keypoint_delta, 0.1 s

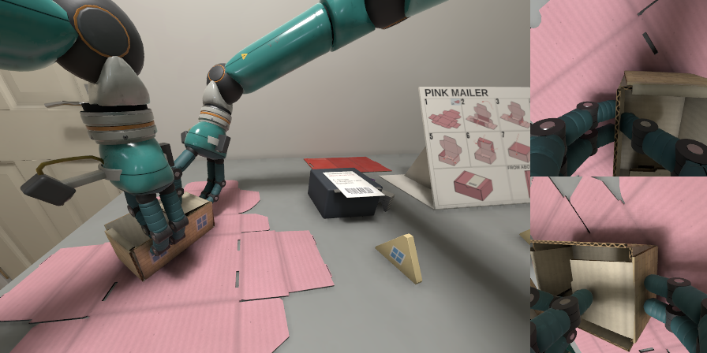R -141 184 291, -27 86 -44, 44 51 74, 45, tips 0 -32 146, 12 30 147, -12 30 147. L -152 191 195, 0 100 0, -85 0 53, 0, tips 0 8 144, 12 -6 146, -12 -6 145. Base. Head -45 25. Camera 1049, 0 42 91, 100 0 0

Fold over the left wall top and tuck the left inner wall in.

R501500503500496498495495490t500500500i500498500m500499500 L498507500501500500501500500t500481490i500516493m500514494 B500500500
